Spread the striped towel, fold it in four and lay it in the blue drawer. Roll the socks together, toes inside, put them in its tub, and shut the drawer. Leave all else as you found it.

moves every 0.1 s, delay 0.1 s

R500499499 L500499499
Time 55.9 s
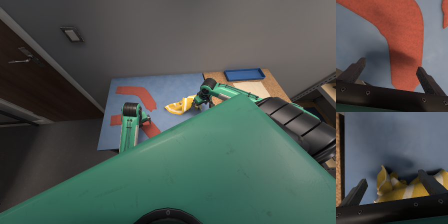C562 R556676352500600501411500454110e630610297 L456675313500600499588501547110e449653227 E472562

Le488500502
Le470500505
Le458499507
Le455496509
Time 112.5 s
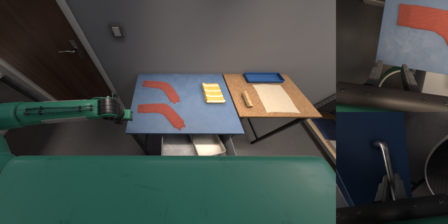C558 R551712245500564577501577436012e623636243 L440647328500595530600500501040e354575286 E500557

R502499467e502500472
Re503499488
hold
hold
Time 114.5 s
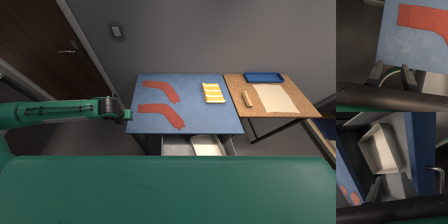C558 R576683257495580560497560420039e656591241 L440647328500595530600500501040e353575286 E500557

R519495546490499504500
R517490544488498504500
R514484540487498505500
R512481536486497506500
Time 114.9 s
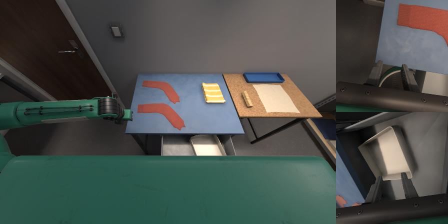C558 R583680274490587548495548412039e660577242 L440647328500595530600500501040e353575286 E500557

R509479530486497506500
R507479525487497506500
R506479522487498506500
R506478522487498506500
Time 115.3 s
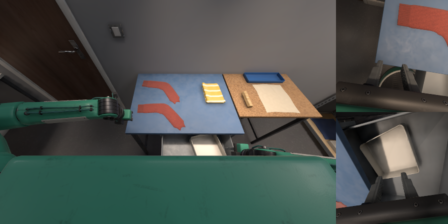C558 R587670289479594528495528404039e662561238 L440647328500595530600500501040e353575286 E500557

R506478523487497506500
R505478522487497506500
R502483515490498504500
R500492505495499502500
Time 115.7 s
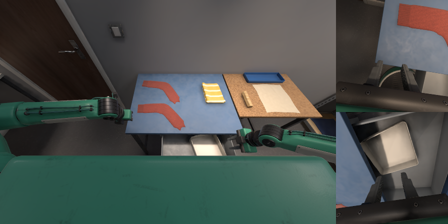C558 R590661298471595511496511401039e662560238 L440647328500595530600500501040e353575286 E500557

R499498499
hold
hold
hold
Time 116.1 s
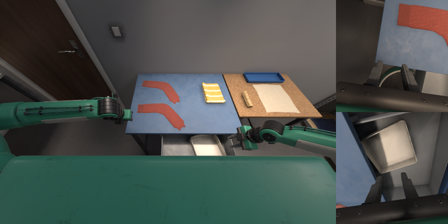C558 R590661298471595510497509401039e662560238 L440647328500595530600500501040e353575286 E500557

R499500499
R498500500
hold
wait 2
R501501520501500498503
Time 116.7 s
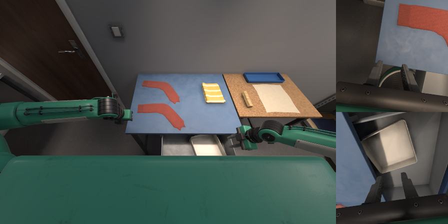C558 R589661298471595510497509401039e662560238 L440647328500595530600500501040e353575286 E500557

R502502542502500496505
R502503553502500495500
R502503552502500495503e493518537
R502502551503500494500e491517537
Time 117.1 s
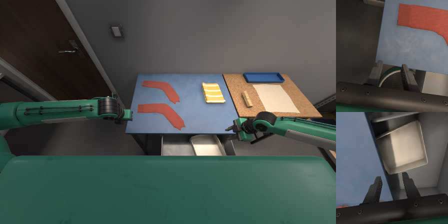C558 R590662316475596512497512401047e660569251 L440647328500595530600500501040e353575286 E500557

R503501551503500494503e489518536
R503502550502500495500e488517535
R503502552503500495500e486515536
R502502552503500494500e484514537
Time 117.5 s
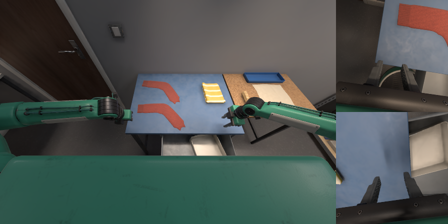C558 R591663335482597514498514401050e657574262 L440647328500595530600500501040e353575286 E500557

R502502552503500494505e482513537
R503502551503500495500
R503502551503500495503
R502502551502500495500
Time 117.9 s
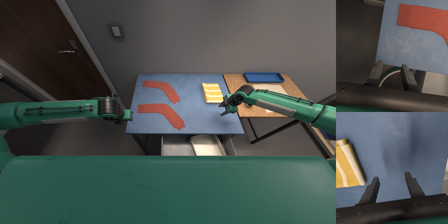C558 R593665360490598518500518402058e648581281 L440647327500595530600500501040e353575286 E500557

R502502552502500494503
R502502552503500494500
R503502548503500495500e473505533
R502500529502501497500
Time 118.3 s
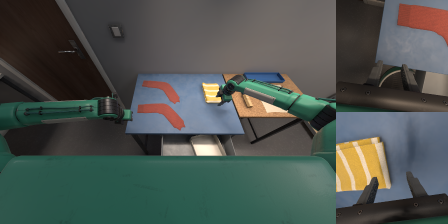C558 R594666380497598520501520402061e639584292 L440647327500595530600500501040e353575286 E500557

hold
R501499499501500499500
hold
R500502499
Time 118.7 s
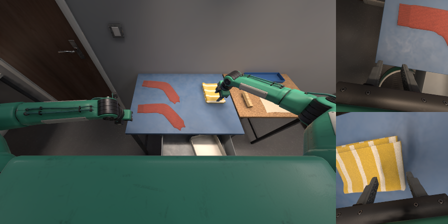C558 R594666388500598522501522402061e635584297 L440647327500595530600500501040e353575285 E500557

R500519500
R499535501
R499538500
R500530500500500500488
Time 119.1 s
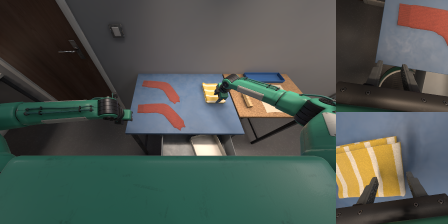C558 R594676388500598521501521402061e632590298 L440647327500595530600500501040e353575285 E500557

R500517500
R500507503501500500477
R500507505
R500506505501500500490
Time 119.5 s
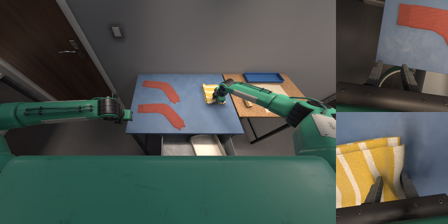C558 R595681389500598521501521402036e630592300 L440647328500595530600500501040e354575287 E500557

R500506505500500500490
R500507502500500500490
R500507502500500500490
R501508501499500500490
